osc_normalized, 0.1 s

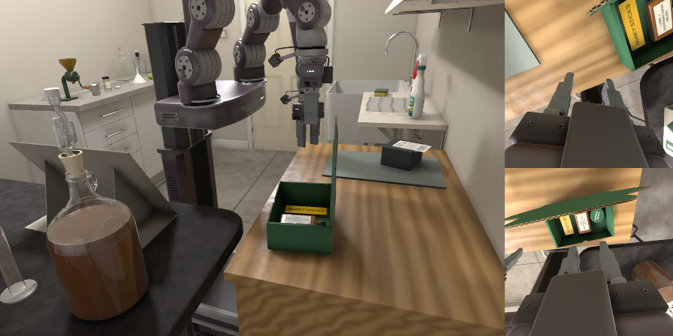R 410 -283 315, 2 -7 -100, 16 -98 7, 34. L 350 -57 173, 3 -13 -99, -49 -86 10, 48. Base. Camera 578 -1034 519, -37 84 -40, 92 38 -5

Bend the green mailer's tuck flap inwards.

[0.071, 0.101, 0.030, 0.000, 0.000, 0.000, 0.27, 0.026, 0.022, 0.013, -0.018, -0.024, -0.106, -0.02, 0.000, 0.000, 0.000]
